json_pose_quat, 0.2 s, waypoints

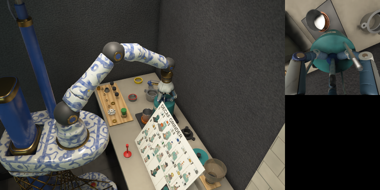R 545 257 950, 0 -1 -100, 68 73 -1, 27, tips 0 -22 133, 19 10 132, -18 10 132. Base. Camera 330 -799 1957, 6 74 -67, 100 -6 2
{"arm": {"position": [0.545, 0.257, 0.950], "rotation": [0.003, 0.366, 0.931, -0.006], "gripper": 0.027, "thumb": [0.000, -0.022, 0.133], "index": [0.019, 0.010, 0.132], "middle": [-0.018, 0.010, 0.132]}, "base": [0.000, 0.000, 0.000]}

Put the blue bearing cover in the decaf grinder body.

{"arm": {"position": [0.545, 0.257, 0.952], "gripper": 0.028, "thumb": [0.000, -0.023, 0.133], "index": [0.020, 0.011, 0.132], "middle": [-0.019, 0.011, 0.132]}}
